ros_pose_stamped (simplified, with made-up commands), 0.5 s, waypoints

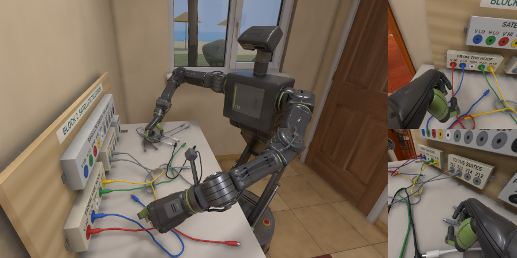R 429 -303 36, 4 50 -86, 99 -10 -1, 10, tips 17 30 106, 18 65 107, 7 44 74, -10 40 66, -22 39 60. L 714 130 116, -12 -63 -77, -98 19 0, 10, tips 17 -29 106, 17 -65 107, 6 -43 74, -10 -40 66, -21 -39 60. Base. Camera 914 481 574, -62 -64 -45, -73 68 3
right_pose: {position: {x: 0.4291, y: -0.3029, z: 0.0361}, orientation: {x: -0.718, y: -0.646, z: -0.190, w: 0.179}}
right_gripper: {position: 0.0097}
right_thumb: {thumb_x: 0.0174, thumb_y: 0.0297, thumb_z: 0.1064}
right_index: {index_x: 0.0175, index_y: 0.0650, index_z: 0.1073}
right_middle: {middle_x: 0.0065, middle_y: 0.0436, middle_z: 0.0741}
right_ring: {ring_x: -0.0095, ring_y: 0.0403, ring_z: 0.0660}
right_little: {little_x: -0.0216, little_y: 0.0390, little_z: 0.0599}
left_pose: {position: {x: 0.7144, y: 0.1302, z: 0.1157}, orientation: {x: 0.599, y: -0.724, z: 0.216, w: 0.264}}
left_gripper: {position: 0.0098}
left_thumb: {thumb_x: 0.0175, thumb_y: -0.0294, thumb_z: 0.1064}
left_index: {index_x: 0.0175, index_y: -0.0652, index_z: 0.1075}
left_middle: {middle_x: 0.0062, middle_y: -0.0432, middle_z: 0.0744}
left_ring: {ring_x: -0.0098, ring_y: -0.0399, ring_z: 0.0656}
left_little: {little_x: -0.0214, little_y: -0.0393, little_z: 0.0596}
base: {forward: 0.0000, left: 0.0000, turn_left: 0.000}

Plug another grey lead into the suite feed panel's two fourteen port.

right_pose: {position: {x: 0.4465, y: -0.3049, z: 0.0002}, orientation: {x: -0.714, y: -0.651, z: -0.189, w: 0.176}}
right_gripper: {position: 0.0096}
right_thumb: {thumb_x: 0.0168, thumb_y: 0.0297, thumb_z: 0.1062}
right_index: {index_x: 0.0172, index_y: 0.0647, index_z: 0.1073}
right_middle: {middle_x: 0.0065, middle_y: 0.0437, middle_z: 0.0743}
right_ring: {ring_x: -0.0095, ring_y: 0.0405, ring_z: 0.0659}
right_little: {little_x: -0.0215, little_y: 0.0391, little_z: 0.0600}
left_pose: {position: {x: 0.7146, y: 0.1301, z: 0.1156}, orientation: {x: 0.599, y: -0.724, z: 0.217, w: 0.265}}
left_gripper: {position: 0.0097}
left_thumb: {thumb_x: 0.0174, thumb_y: -0.0295, thumb_z: 0.1064}
left_index: {index_x: 0.0174, index_y: -0.0649, index_z: 0.1074}
left_middle: {middle_x: 0.0063, middle_y: -0.0434, middle_z: 0.0747}
left_ring: {ring_x: -0.0099, ring_y: -0.0398, ring_z: 0.0656}
left_little: {little_x: -0.0207, little_y: -0.0395, little_z: 0.0589}
